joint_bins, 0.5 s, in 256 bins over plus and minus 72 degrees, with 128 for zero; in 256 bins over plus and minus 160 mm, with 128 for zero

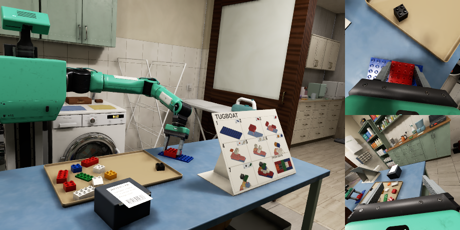R joints 41 65 -38 135 36 -44 -116, 569 -209 227, 83 48 -27, 39 -86 -33, 110. L joints 75 80 -85 89 -72 67 -60, 559 522 29, 18 -36 -92, -90 -43 0, 63. Torso joints 585. Base. Camera 1438 -189 431, -77 61 -20, 61 79 8

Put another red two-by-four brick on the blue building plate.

128 128 128 128 128 128 128 255 128 129 129 129 128 128 128 171 128 128 128 128
